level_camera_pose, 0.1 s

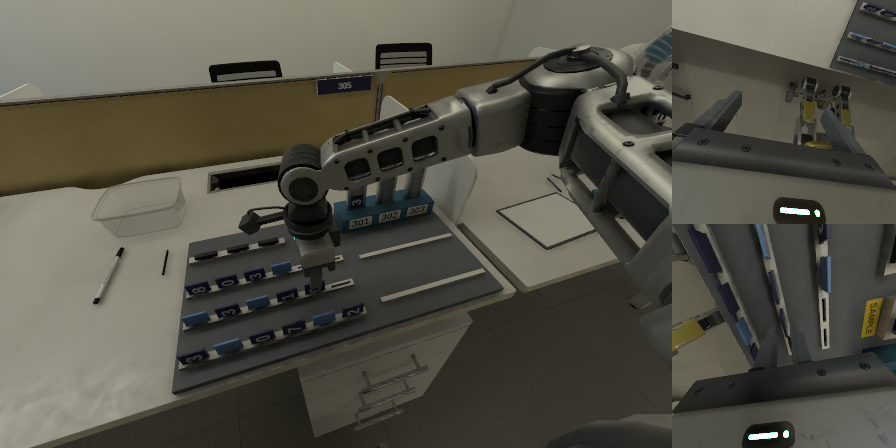R -40 392 297, 0 100 0, -31 0 95, 18. L -379 157 46, 0 100 0, 95 0 31, 110. Base. Head -18 42. Camera 460, 0 67 74, 100 0 0
R490598324500600500469500595018 L405539261500600500595500531110 B500500500 E500500

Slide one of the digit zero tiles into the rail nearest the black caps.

R490602324500600500469500595018
